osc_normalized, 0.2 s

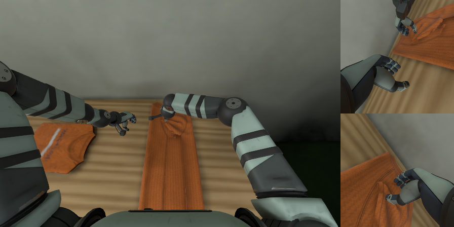R 581 27 71, -1 0 -100, 100 5 -1, 37, tips 13 14 104, 18 64 105, 3 64 105, -11 65 102. L 491 210 120, -1 -1 -100, -91 42 0, 40, tips 13 -13 104, 18 -66 105, 3 -66 105, -10 -66 102. Base. Head 0 52. Camera 131 2 685, 61 0 -79, 0 -100 0

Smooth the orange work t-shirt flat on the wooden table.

[-0.106, -0.107, 0.052, 0.001, -0.002, -0.109, 0.07, 0.000, 0.000, 0.000, 0.000, 0.000, 0.000, 0.000, 0.000, 0.000, 0.000, 0.000, 0.000, 0.000, 0.000, 0.000, 0.000, 0.000, 0.000, -0.01, 0.000, 0.000, 0.000, 0.000, 0.000, 0.000, 0.000, 0.000, 0.000, 0.000, 0.000, 0.000, 0.000, 0.000, 0.000, 0.000, 0.000]
